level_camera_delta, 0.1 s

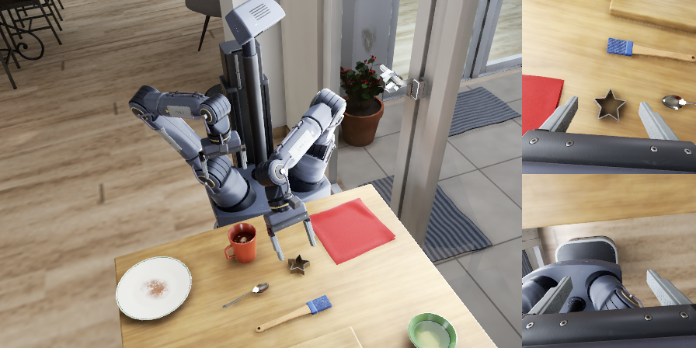R -187 915 1092, 0 100 0, -95 0 -30, 110. L 16 997 829, 25 82 -51, -90 0 -44, 90. Camera 1064, -5 65 76, 100 8 0

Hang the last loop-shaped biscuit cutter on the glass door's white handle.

R500500500 L501513496500500500500
